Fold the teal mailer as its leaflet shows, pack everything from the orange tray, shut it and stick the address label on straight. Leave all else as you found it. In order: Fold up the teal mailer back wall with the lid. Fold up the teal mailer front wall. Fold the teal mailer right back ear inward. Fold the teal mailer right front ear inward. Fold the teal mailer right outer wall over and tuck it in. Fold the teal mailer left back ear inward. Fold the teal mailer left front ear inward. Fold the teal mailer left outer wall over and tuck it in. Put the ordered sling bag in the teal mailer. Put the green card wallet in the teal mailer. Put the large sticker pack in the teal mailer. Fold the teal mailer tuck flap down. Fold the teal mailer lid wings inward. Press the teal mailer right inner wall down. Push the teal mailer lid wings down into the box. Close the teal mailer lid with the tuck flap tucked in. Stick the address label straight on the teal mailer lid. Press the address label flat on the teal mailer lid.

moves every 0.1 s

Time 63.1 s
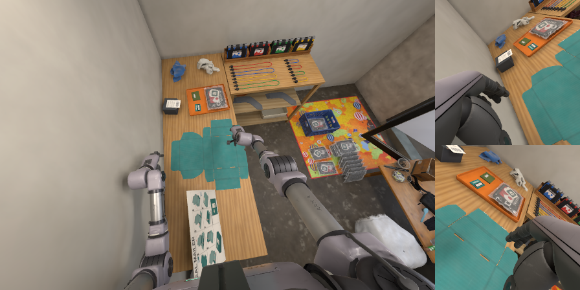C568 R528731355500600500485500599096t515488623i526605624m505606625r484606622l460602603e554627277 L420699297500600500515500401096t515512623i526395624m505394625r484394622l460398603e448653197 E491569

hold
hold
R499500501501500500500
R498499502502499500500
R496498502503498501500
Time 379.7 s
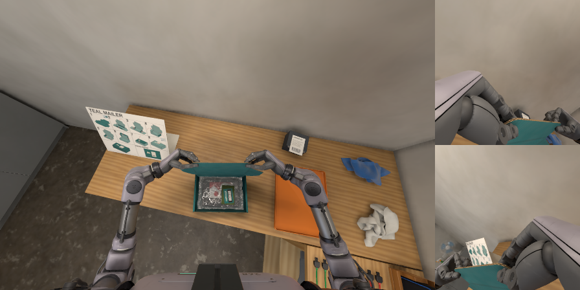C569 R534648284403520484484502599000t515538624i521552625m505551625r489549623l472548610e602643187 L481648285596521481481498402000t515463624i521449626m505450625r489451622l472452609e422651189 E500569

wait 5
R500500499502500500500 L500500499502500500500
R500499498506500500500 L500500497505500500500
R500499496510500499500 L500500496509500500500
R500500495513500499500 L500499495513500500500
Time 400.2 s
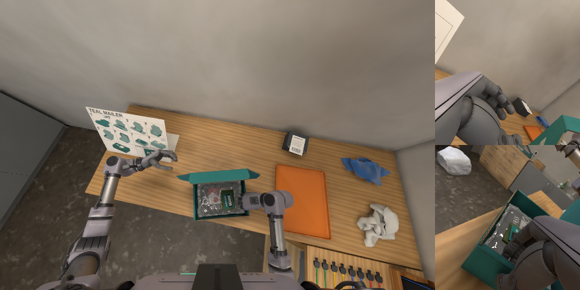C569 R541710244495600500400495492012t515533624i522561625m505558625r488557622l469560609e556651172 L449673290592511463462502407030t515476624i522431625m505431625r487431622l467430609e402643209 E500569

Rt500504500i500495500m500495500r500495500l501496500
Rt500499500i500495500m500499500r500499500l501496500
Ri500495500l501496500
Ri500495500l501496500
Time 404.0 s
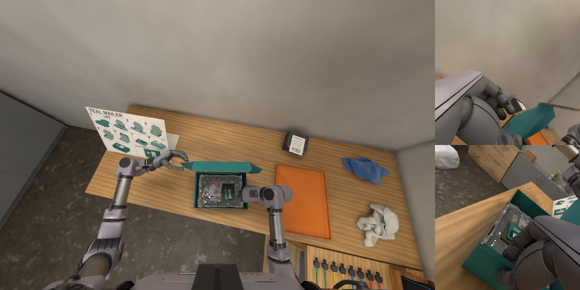C569 R541711252495600500400495501004t515535624i521554625m505554625r489555621l470556609e557652177 L463672289592514462461508408030t515476624i522431625m505431625r487431622l467430609e410648207 E500569

Rl499498500
Rl499499500 Lt500497500i500502500m500502500r500503500l500502500
Rl499498499 Lt500494500i500505500m500505500r501506500l501505500
Rl499498499 Li500505500m500505500
Rm500491496l498499500 Lt500495500i499505500m500505500r501506500l501505500
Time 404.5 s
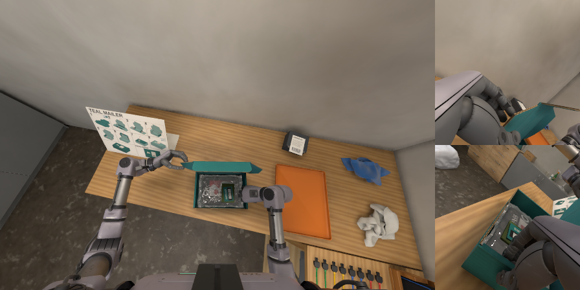C569 R541711252495600500400495501004t515535624i521554625m505554625r489555621l470555609e557652177 L463672289592514462461508408020t515470624i522436625m505435625r488436622l468435609e410648207 E500569

Rl498500500 Lt500496500i499505500m500505500r501506500l501505500
Rl498499500 Lt500496500i499506500m500505500r501506500l501505500
Rl498499500 Lt500496500i499506500m500505500r501506499l501505500
Rl498499500 Lt500496500i499506500m500505500r501506499l501505500
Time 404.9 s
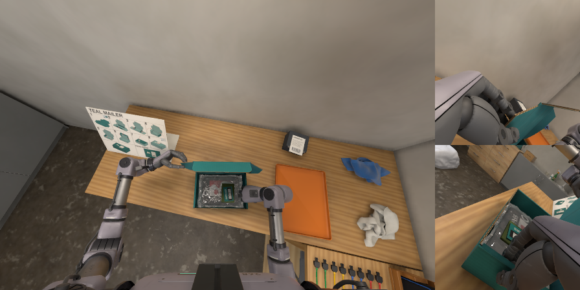C569 R541711252495600500400495501004t515535624i521554625m505554625r489555621l470556609e557652177 L463672289592514462461508408008t515465624i521443626m505442625r488444622l469441609e410648207 E500569

Rl498499500 Lt500496500i499506500m500505500r500506500l501505500
Rl498498500 Lt500495500i499506500m500505500l501505500
Rl498498500 Lt501500500i500502499m500506500l501504500
Rl498498499 Lt501492497i500506497m500501499r500503500l501505500
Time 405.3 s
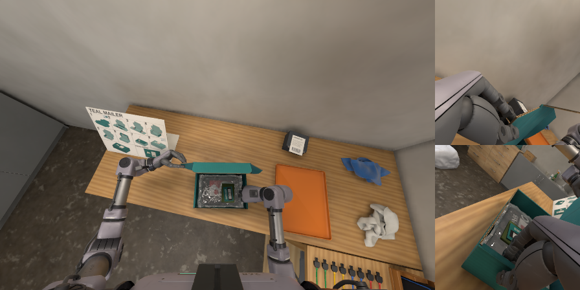C569 R541711252495600500400495501004t515535624i521554625m505554625r489555621l470555609e557652177 L463672289592514462461508408002t515464625i521446626m505448626r489449622l471447609e410648207 E500569

Rl499498499 Lt502484494i499509496m500501498l501504500
Rl498499500 Lt502479491i499511495m500502497
Rt505527489l498500500 Lt502481493m500503498
Rl498499500 Li499513495m500504498r500504498l500501500
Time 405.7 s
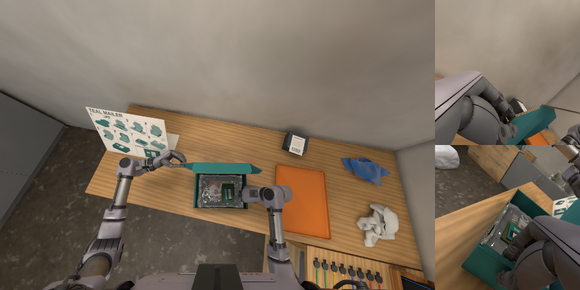C569 R541711252495600500400495501004t515535624i521554625m505554625r489555621l470556609e557652177 L463672289592514462461508408000t515461624i521446626m505448624r489451622l471451609e410648207 E500569

Rl498499500
Ri499488495l498499500 Lm500503499
Rl498499500
Rl498498500
Rl498498500
Rl498498499
Rl498498499
Rm500491495l498499500
Rl498500500
Rt504526489l498499500 L500500498500497500500
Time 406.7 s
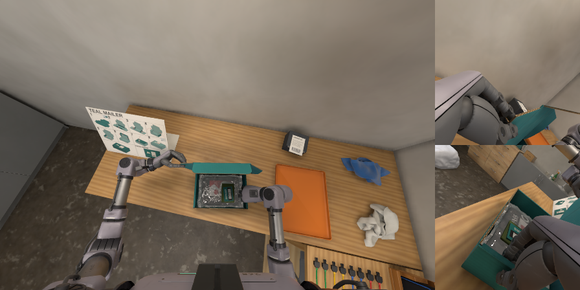C569 R541711252495600500400495501004t515535624i521554625m505554625r489555621l470556609e557652177 L463672289592514463462508408000t515461624i521447626m505448624r489451622l472451609e410648207 E500569

Rl498499500 L500500495500493500500
Rl498499500 L499499492500489501500
Rm500491496l498499500 L500499491500486501500
Rl498498500 L501500490500484500500
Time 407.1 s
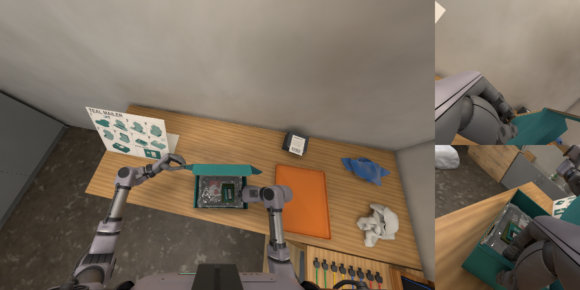C569 R541711252495600500400495501004t515535624i521554625m505554625r489555621l470556609e557652177 L463672287597515480478508403000t515461624i521447625m505448624r489450622l472451609e407647197 E500569

Rl498498500 L501500489500483500500
Rl498498500 L502500489500483501500
Rl498498499 L503500490500484501500
Rl498498499 L504500490500484500500i499511496m500502500r500506497
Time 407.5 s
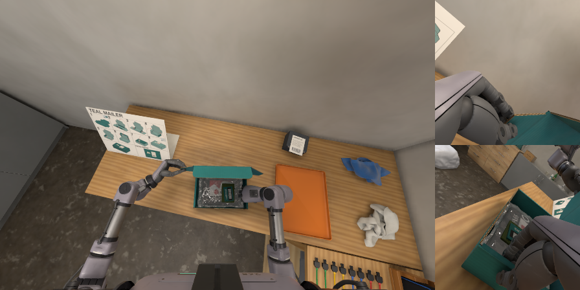C569 R541711252495600500400495501004t515535624i521554625m505554625r489554621l470555609e557652177 L463672284599516504503508400000t514461624i521448625m505448625r489449623l472451609e406643182 E500569

Rl498499500 L505501490500483500500
Rl498500500 L506501490500483500500
R500503499l498500500 L506500490499485500500
L508500488499489501500
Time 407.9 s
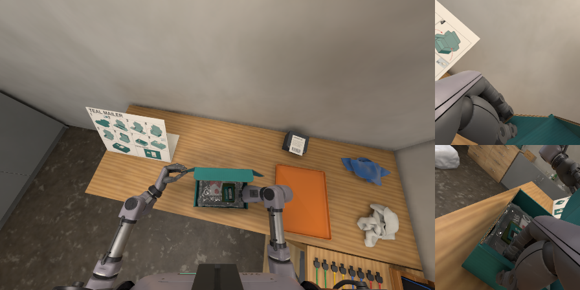C569 R541711252495600500400495501004t515535624i521554625m505554625r489554621l470555609e557652177 L465672281595517527526508404000t514461624i521448626m505447626r489447623l472451609e412641169 E500569

L509501489499493501500i499510496m500503498r501509495
L506501493
L503501497499499500500
hold
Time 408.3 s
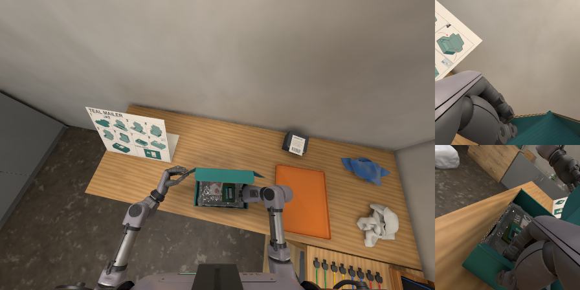C569 R541711252495600500400495501004t515535624i521554625m505554625r489554621l470555609e557652177 L466672279593518532531508405000t514461624i521448626m505447625r489447623l472451609e417641164 E500569

hold
L502501498498498500500
L503501498497494499500
L504501498497492499500
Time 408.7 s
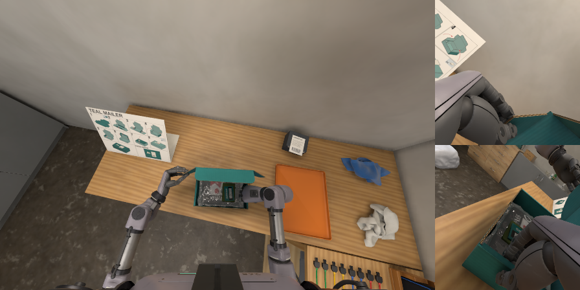C569 R541711252495600500400495501004t515535624i521554625m505553625r489553621l470555609e557652177 L467671278591517537536506407000t514461624i521448626m505447625r489447623l472451609e421641161 E500569

L504501498497492499500
L504501498497492500500
L504501498497492500500
L505501499497492499500t504483494i499509496
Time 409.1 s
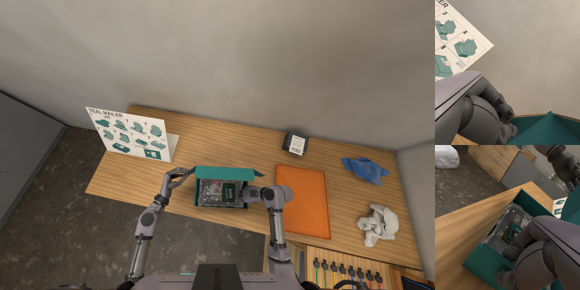C569 R541711252495600500400495501004t515535624i521554625m505553625r489553621l470555609e557652177 L468671278586518547547503412000t514461624i521448626m505447625r489447623l472451609e435641156 E500569

L505501499496491499500
L505501498496491500500
L505501498497492500500
L507501497497493500500
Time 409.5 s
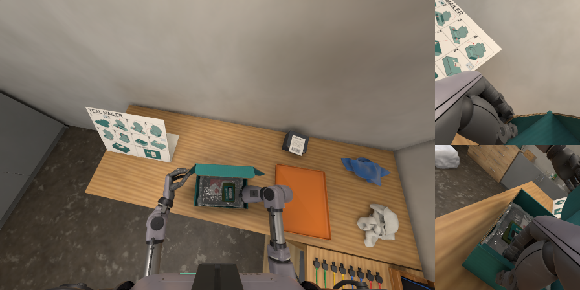C569 R541711252495600500400495501004t515535624i521554625m505553625r489553621l470555609e557652177 L469671278580520557558499419000t514461624i521448625m505447625r489447622l472451609e451640153 E500569

L509501495497495500500
hold
hold
L502502500499500500500
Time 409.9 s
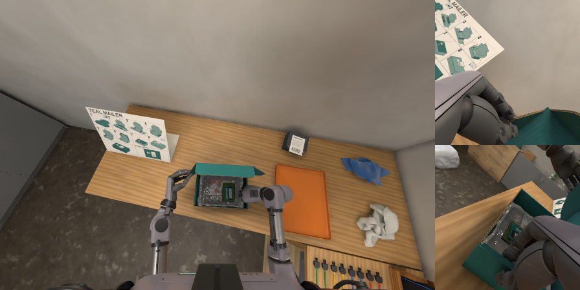C569 R541711252495600500400495501004t515535624i521554625m505553625r489553621l470555609e557652177 L470671277578521559561498421000t514461624i521448625m505447625r489448622l472451609e460638152 E500569

hold
hold
hold
R498502499 L500502504500504500500t503487495i499507497m500502499r500506497
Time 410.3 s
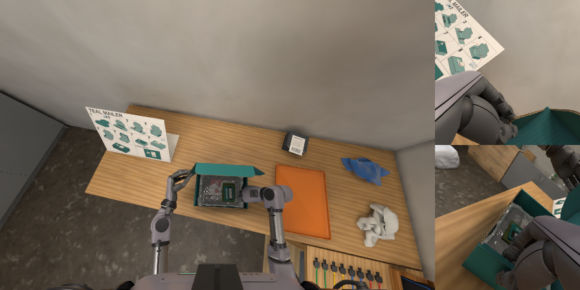C569 R541711252495600500400495501004t515535624i521554625m505553625r489553621l470555609e557652177 L471671278578521559561498421000t515461624i521448625m505447625r489448622l472451609e461638152 E500569

R498500499 L498501509500507500500t501495499i500503499m500501500r500502499
L495501510499509500500t500501500i500499500m500499500r500499500
L496502507499511500500l500499500
L497502505502511500500t500501500i500499500m500499500r500499500l500498500
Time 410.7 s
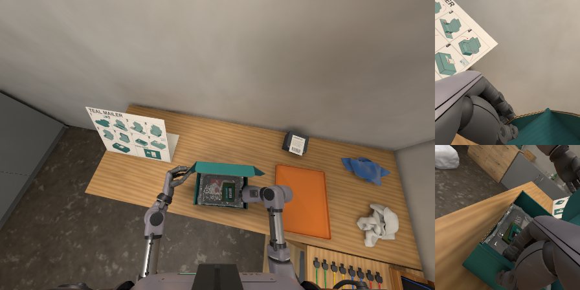C569 R541710252495600500400495502004t515535624i521554625m505553625r489553621l470555609e557652177 L469671281585520548549498413002t514463624i521446626m505445625r489446622l471450609e448643156 E500569

L497502503504510500500i500499500m500499500
L497502502505510500500t500503500i500497500m500497500r500497500l499496500
L497502502505510500500t500506500i501490500m500492500r500495500l498492500
L497502503505510500500t501506500i501488500m500492500r499490499l498489500
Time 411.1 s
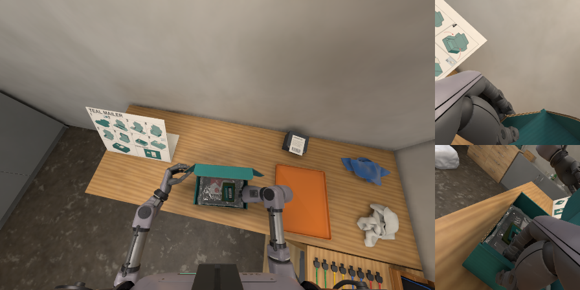C569 R541710252495600500400495502004t516535624i521554625m505554625r489553621l470555609e557652177 L468672281592517536536505407013t514467624i522439626m505440625r488442622l470444609e429644162 E500569

L497502503505511500500i501494499m500495500
L496501503505510500500l499494500
Rt502527489r500498499l500501500 L496501503504510500500i500502500r500499500
L495501504503511500500
